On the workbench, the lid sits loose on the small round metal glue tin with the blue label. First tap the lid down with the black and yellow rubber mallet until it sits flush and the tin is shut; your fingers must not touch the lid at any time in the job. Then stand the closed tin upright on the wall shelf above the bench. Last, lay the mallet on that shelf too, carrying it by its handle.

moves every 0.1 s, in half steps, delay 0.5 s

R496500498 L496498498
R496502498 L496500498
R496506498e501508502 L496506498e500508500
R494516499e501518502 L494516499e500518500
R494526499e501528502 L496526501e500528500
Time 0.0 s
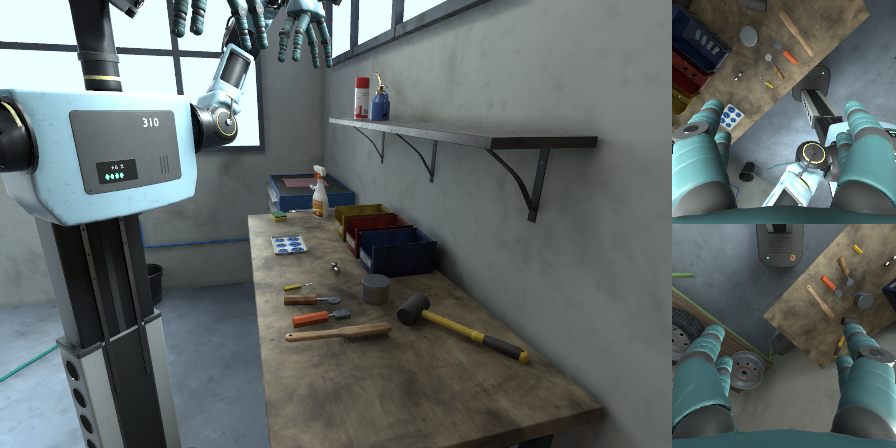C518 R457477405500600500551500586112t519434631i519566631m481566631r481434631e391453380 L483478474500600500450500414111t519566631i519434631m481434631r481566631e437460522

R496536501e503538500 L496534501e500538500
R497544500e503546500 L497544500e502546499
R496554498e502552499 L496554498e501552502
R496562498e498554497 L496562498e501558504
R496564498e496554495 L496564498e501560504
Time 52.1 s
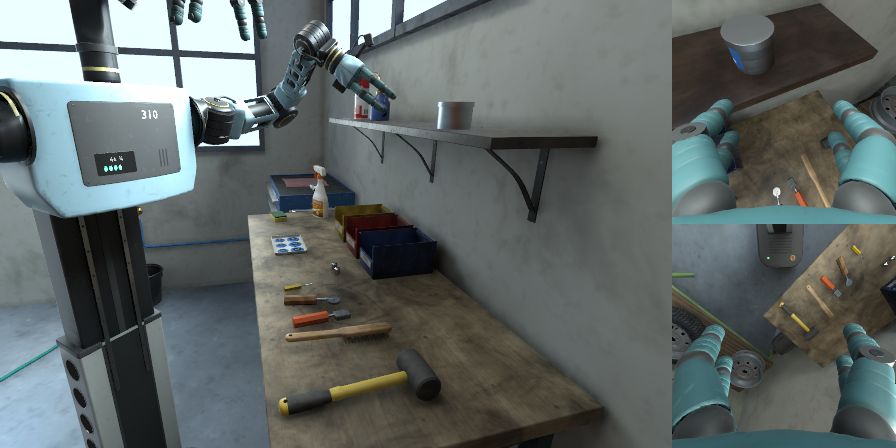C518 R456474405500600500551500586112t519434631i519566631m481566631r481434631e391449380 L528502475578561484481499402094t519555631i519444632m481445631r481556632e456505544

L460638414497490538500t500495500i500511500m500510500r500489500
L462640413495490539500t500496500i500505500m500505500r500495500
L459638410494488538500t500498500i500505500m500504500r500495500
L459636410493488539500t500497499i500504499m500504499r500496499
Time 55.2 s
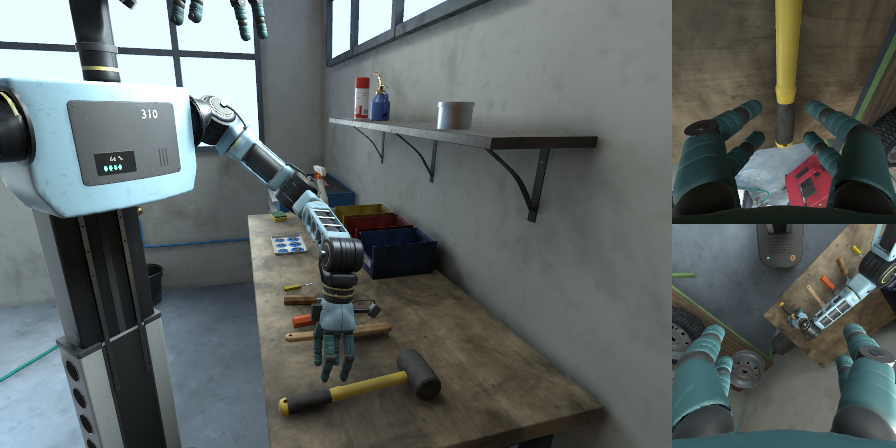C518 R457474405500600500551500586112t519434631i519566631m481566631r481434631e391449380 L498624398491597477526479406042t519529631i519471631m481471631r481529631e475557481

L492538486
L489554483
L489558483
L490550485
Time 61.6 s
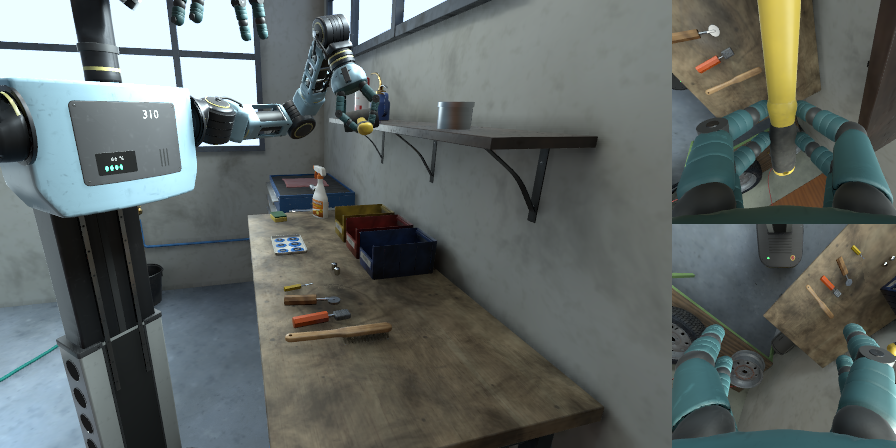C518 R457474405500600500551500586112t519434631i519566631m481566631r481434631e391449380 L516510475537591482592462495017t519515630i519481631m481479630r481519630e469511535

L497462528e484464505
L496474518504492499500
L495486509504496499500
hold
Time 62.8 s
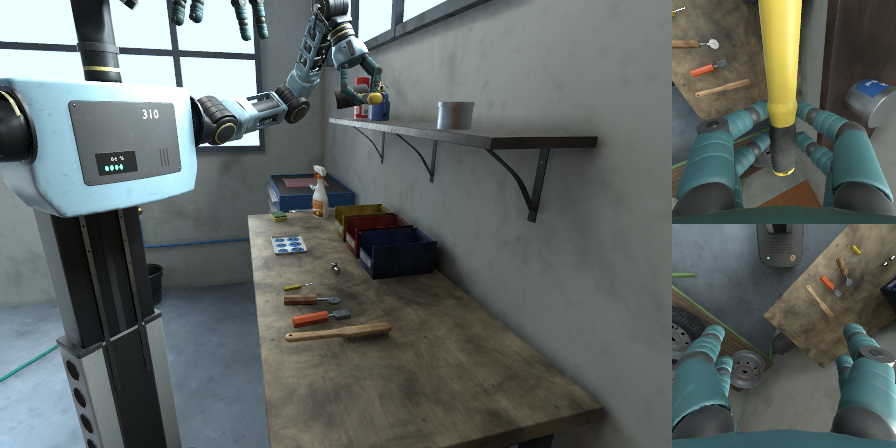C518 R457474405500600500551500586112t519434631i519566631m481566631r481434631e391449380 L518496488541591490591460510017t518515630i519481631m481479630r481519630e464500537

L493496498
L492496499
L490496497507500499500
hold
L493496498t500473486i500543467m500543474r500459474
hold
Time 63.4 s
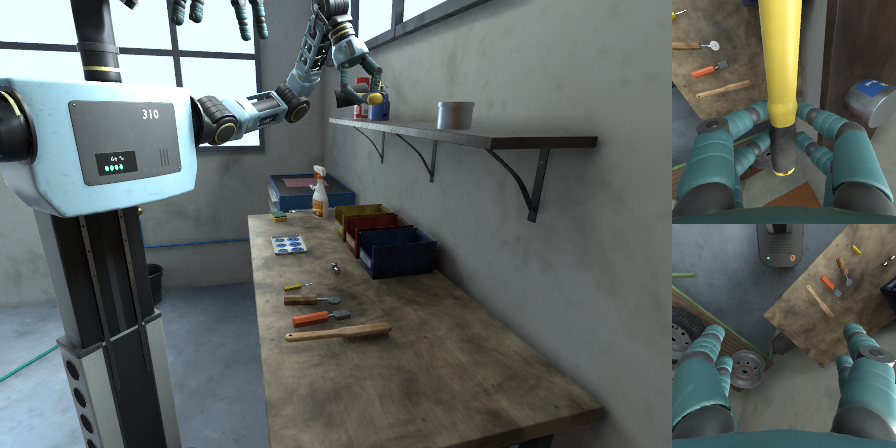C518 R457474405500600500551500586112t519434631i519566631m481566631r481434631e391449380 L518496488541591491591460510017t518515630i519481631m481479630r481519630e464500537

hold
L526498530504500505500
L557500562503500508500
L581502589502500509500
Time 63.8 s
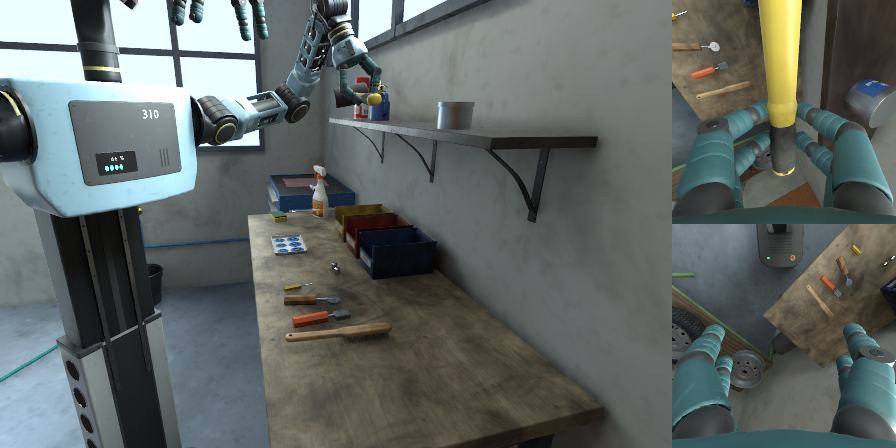C518 R457474405500600500551500586112t519434631i519566631m481566631r481434631e391449380 L518496488541591492591460510017t518515630i519481631m481479630r481519630e464500537

L590504597502500509500
L588506599502500509500
L586508595505500509500
L578514589503498510500
L573520583504498512500e524466466
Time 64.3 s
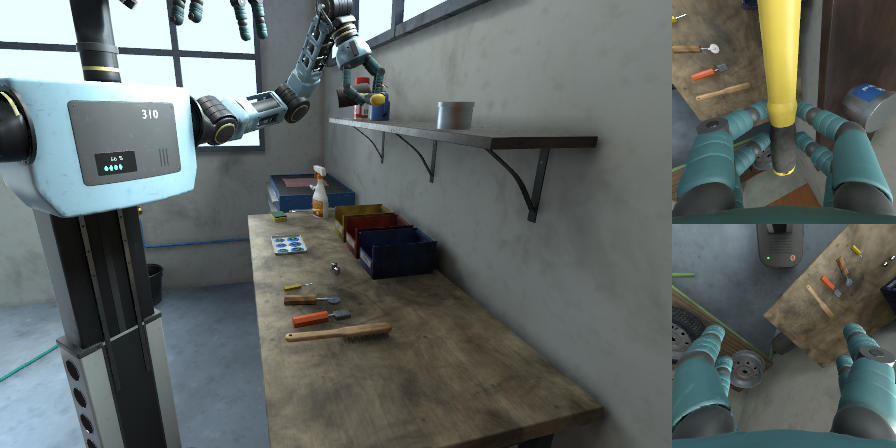C518 R457474405500600500551500586112t519434631i519566631m481566631r481434631e391449380 L521497491539591491592461510017t519515630i519481631m481479630r481519630e465500537

L567528575504498512500e525464460
L558532566504500512500e528466455
L544536552503500510500e525476457
L530538535503498510500e523486464
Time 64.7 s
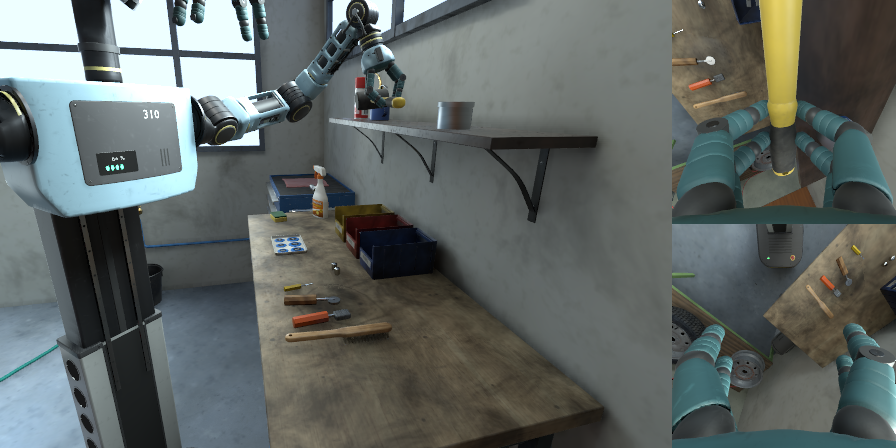C518 R457474406500600500551500586112t519434631i519566631m481566631r481434631e390449380 L537498508534593489594467510017t519515631i519482631m481479630r481519630e466499535

L516532518e515496478
L505522506e507502489
L497510500506500501500e503502495
Le502500496
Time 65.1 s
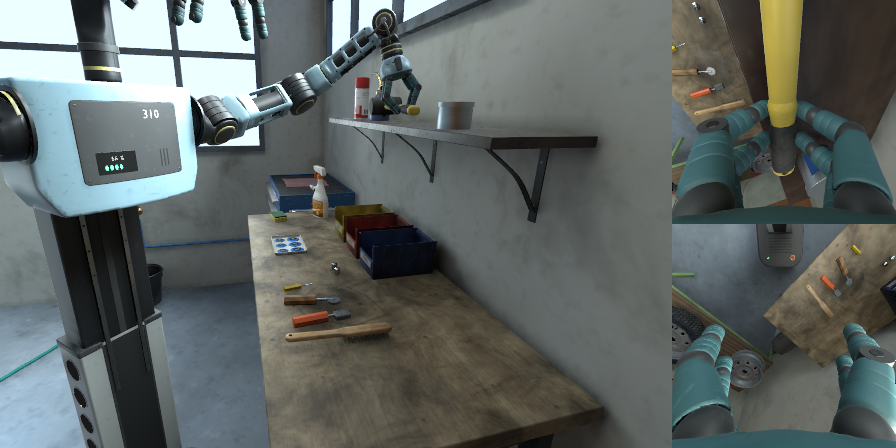C518 R457474405500600500551500586112t519434631i519566631m481566631r481434631e390449380 L549503520526596487596475511017t518516631i519482631m481479630r481519630e471493529

hold
hold
hold
L499502498500500500500t500485494i500525487m500524490r500477490
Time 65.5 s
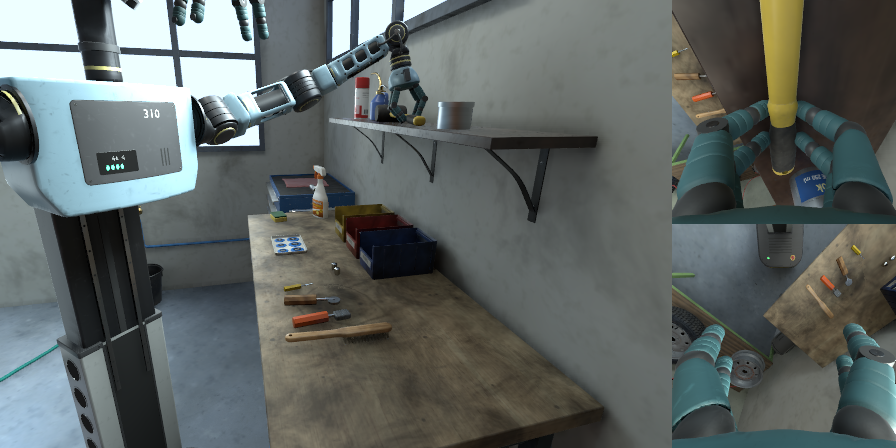C518 R457474405500600500551500586112t519434631i519566631m481566631r481434631e390449380 L554509525522597487597480511017t518516631i519482631m481479630r481519630e473492526

Lt500501500i500501500m500499500r500499500
L496496498500500500500t500502500i500498500m500498500r500502500
L494490499t500504500i500496500m500496500r500504500
L490474503502500499500t500512500i500490500m500490500r500510500
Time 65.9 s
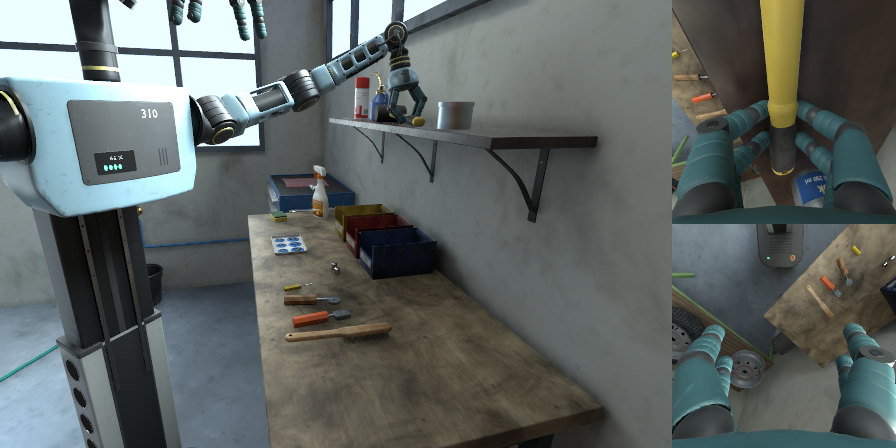C518 R456474405500600500551500586112t519434631i519566631m481566631r481434631e390449380 L553509525522597487597479511017t518516631i519482631m481479630r481519630e474492526

L482458504502500493500t500523500i500478499m500478500r500523500
L470446498504500489500t500519500m500484500r500517500
L459442489505500483500i500488500m500491500r500510500
L439448472507500479500t500503500i500497500
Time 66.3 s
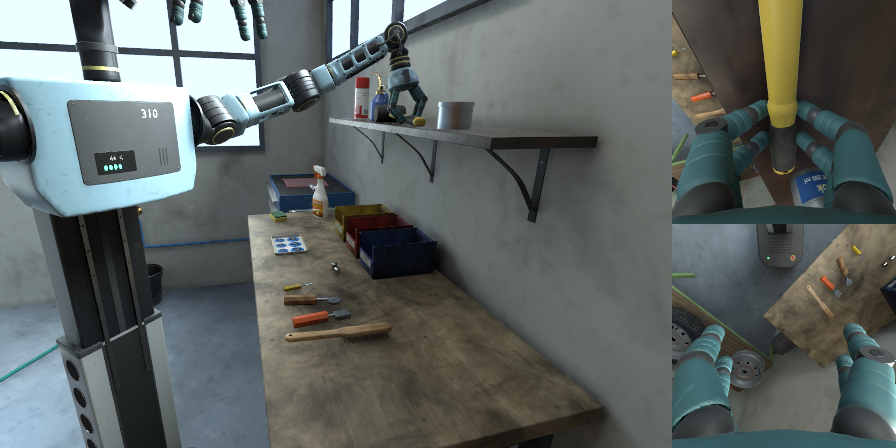C518 R457474405500600500551500586112t519434631i519566631m481566631r481434631e391449380 L553509525522596486597479511021t519518631i519480631m481477631r481521631e474492526

L422460452507500474500
L406472436506500469500
L396478427507500467500
L391482420507500467500
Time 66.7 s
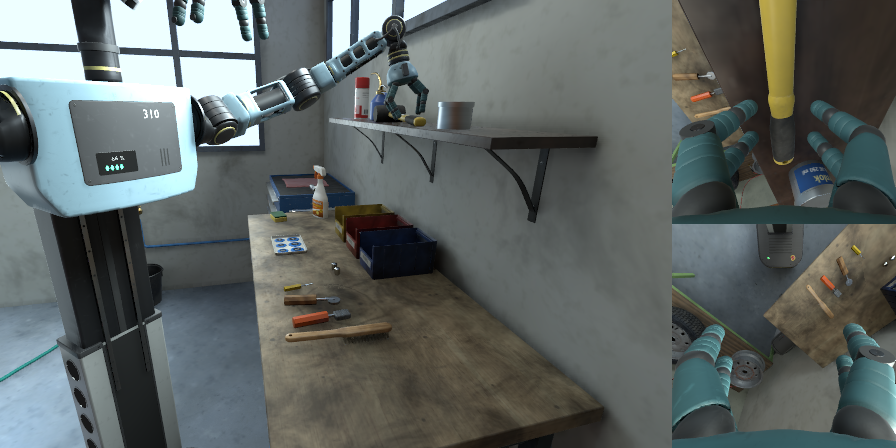C518 R457474405500600500551500586112t519434631i519566631m481566631r481434631e390449380 L552504526525596487597477511057t519537631i519463631m481461631r481537631e472491527

L391484420507502467500
L407488431506502472500
L428492447504502479500
L455494469
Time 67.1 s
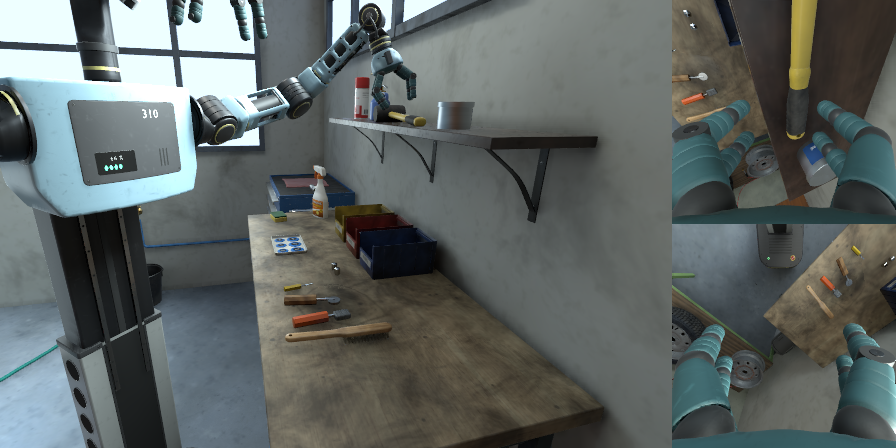C518 R457474405500600500551500586112t519434631i519566631m481566631r481434631e390449380 L542497519538592492592463510064t519540631i519459631m481460631r481539631e466499536

hold
L491498495500500500500
hold
hold
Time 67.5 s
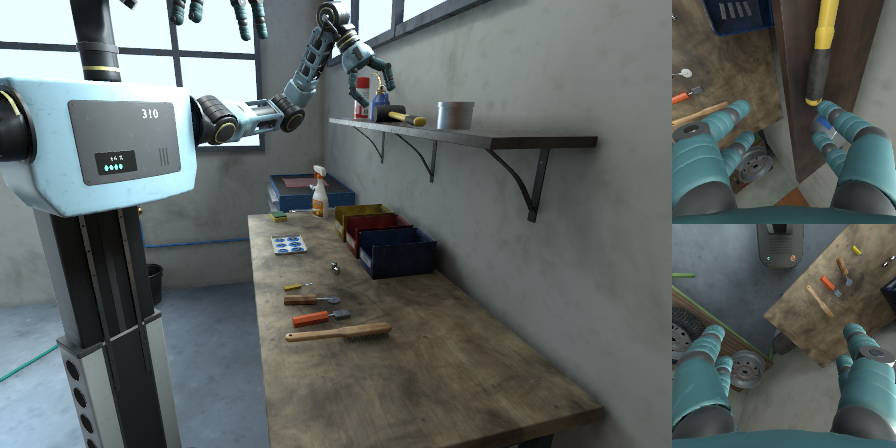C518 R457474405500600500551500586112t519434631i519566631m481566631r481434631e391449380 L526494507556583496583444508064t519540631i519460631m481460631r481539631e460508542

hold
hold
hold
L496498498
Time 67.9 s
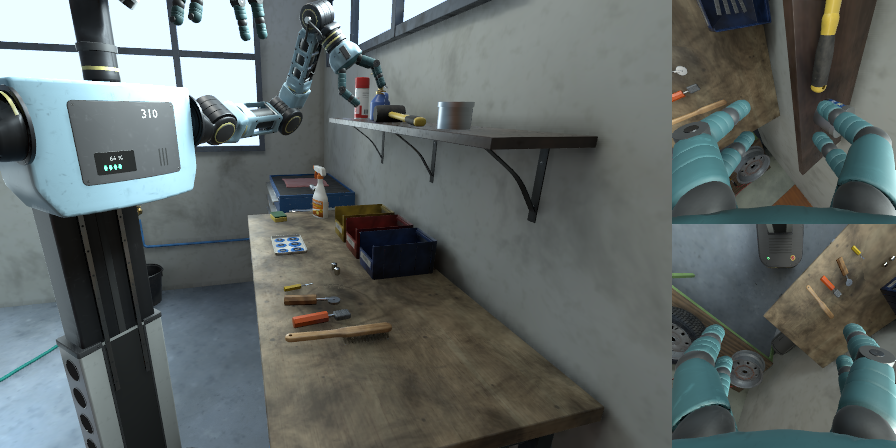C518 R457474405500600500551500586112t519434631i519566631m481566631r481434631e391449380 L521494504560580496580440507064t519540631i519460631m481460631r481540631e459510543

L498498497
hold
hold
hold
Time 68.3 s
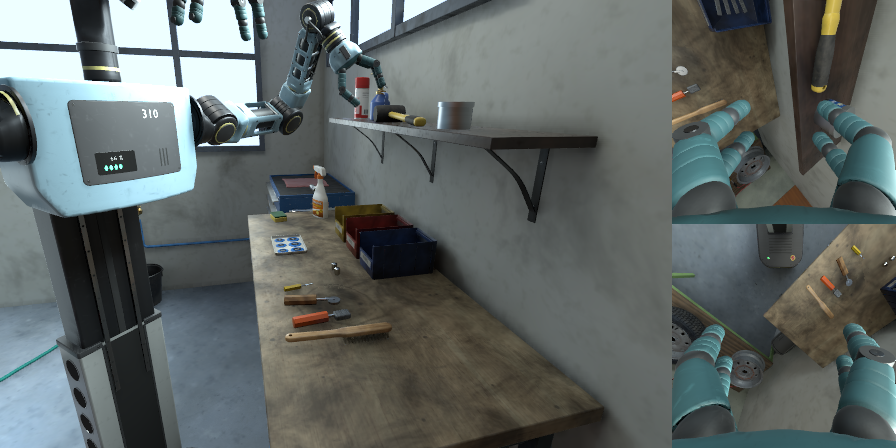C518 R457474405500600500551500586112t519434631i519566631m481566631r481434631e391449380 L520494503560580497580440507064t519540631i519460631m481460631r481540631e459509542

hold
hold
hold
hold
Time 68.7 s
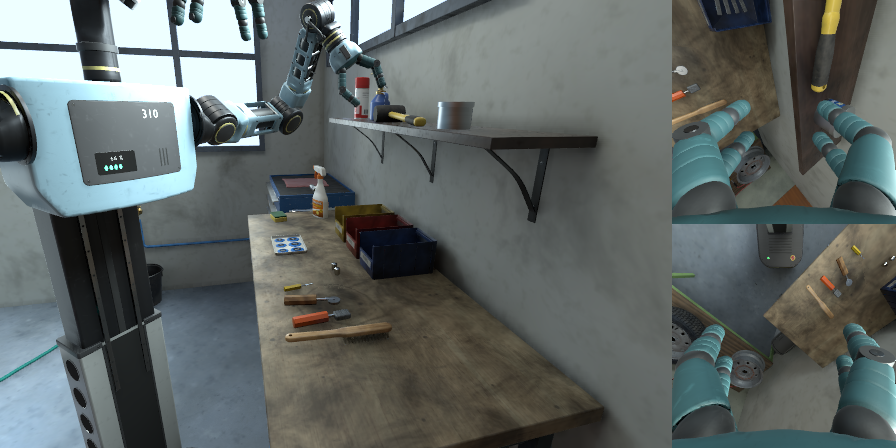C518 R457474405500600500551500586112t519434631i519566631m481566631r481434631e391449380 L521494503560580497580441507064t519540631i519460631m481460631r481540631e459509542

hold
hold
hold
hold
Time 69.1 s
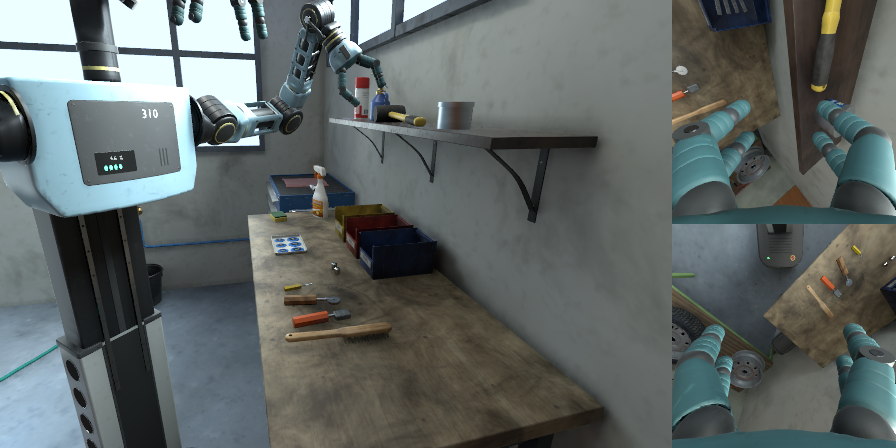C518 R457474405500600500551500586112t519434631i519566631m481566631r481434631e391449380 L520493503560580497580441507064t519540631i519460631m481460631r481540631e459509542

hold
hold
hold
hold
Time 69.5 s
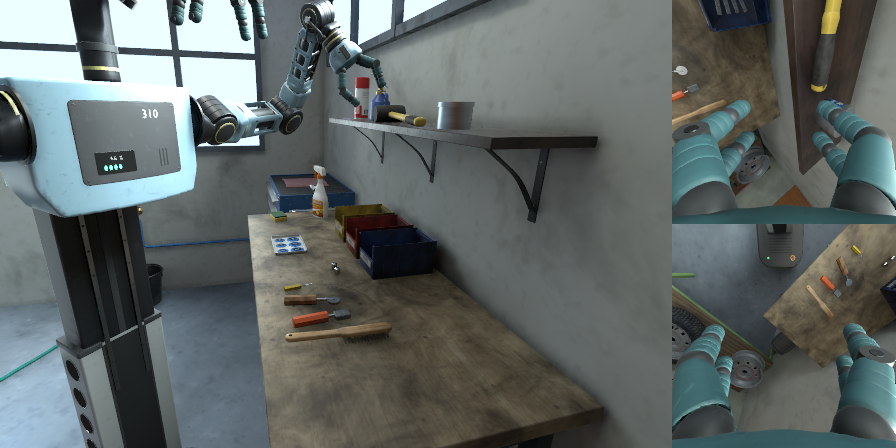C518 R457474405500600500551500586112t519434631i519566631m481566631r481434631e391449380 L521493503560580497580441507064t519540631i519460631m481460631r481540631e459509542

done
